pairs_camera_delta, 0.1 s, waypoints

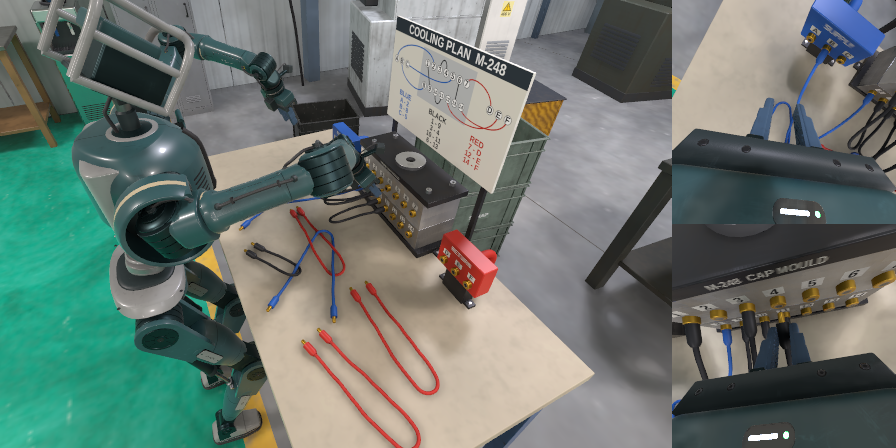R 116 -100 1113, 51 45 74, 45 59 -67, 16. L -154 -352 1246, 27 48 83, 71 48 -51, 28. Base. Camera 808, 1 -75 -67

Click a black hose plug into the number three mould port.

R: position x=+23 y=-8 z=+10 rotation rx=+0.0 ry=+0.0 rz=-0.1 grip=-16 | L: position x=+0 y=+0 z=+0 rotation rx=+0.1 ry=+0.5 rz=+0.3 | base forward=+0 left=+0 turn_left=+0.0
